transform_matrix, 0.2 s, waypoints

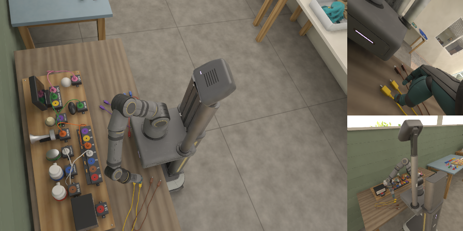R 234 247 69, 0 0 -100, -95 31 0, 16, tips 13 20 104, 13 60 105, 5 37 62. Base. Camera 415 608 1556, -29 -40 -87, -94 31 17
matrix: -0.314 -0.949 0.001 0.234 -0.949 0.314 0.002 0.247 -0.002 0.000 -1.000 0.069; gripper: 0.016; thumb: 0.013 0.020 0.104; index: 0.013 0.060 0.105; middle: 0.005 0.037 0.062
base: 0.000 0.000 0.000

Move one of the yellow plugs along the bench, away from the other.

matrix: -0.306 -0.952 0.018 0.230 -0.952 0.306 0.000 0.237 -0.005 -0.017 -1.000 0.051; thumb: 0.013 0.019 0.104
